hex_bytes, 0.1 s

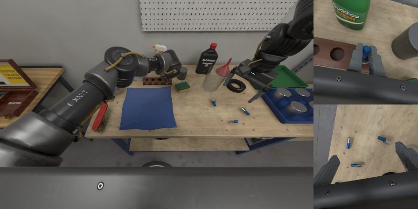R 360 343 317, 0 100 0, -57 0 82, 110. L 78 488 613, 0 68 73, 100 0 -1, 13. Base. Head 0 54. Camera 1460, 0 81 58, 100 0 0

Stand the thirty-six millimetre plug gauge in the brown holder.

8008008008008008000007E780080D7F88727F4FF2800800800800800
